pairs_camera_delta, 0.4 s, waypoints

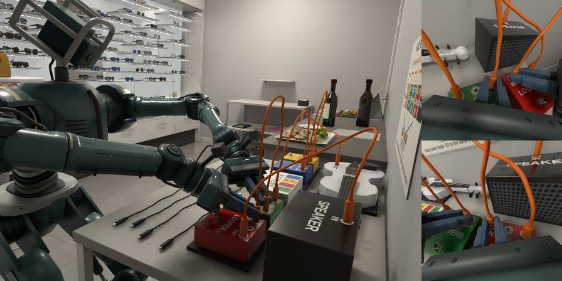R 89 150 634, 86 51 8, -2 20 -98, 12. L 124 136 694, 39 64 -66, -89 6 -46, 13. Base. Camera 1179, 4 -97 -22

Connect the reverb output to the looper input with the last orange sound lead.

R: position x=+0 y=+1 z=-1 rotation rx=+0.1 ry=-0.4 rz=+1.7 grip=-12 | L: position x=+0 y=+0 z=+0 rotation rx=+1.4 ry=-0.2 rz=+1.0 grip=-12 | base forward=+0 left=+0 turn_left=+0.0
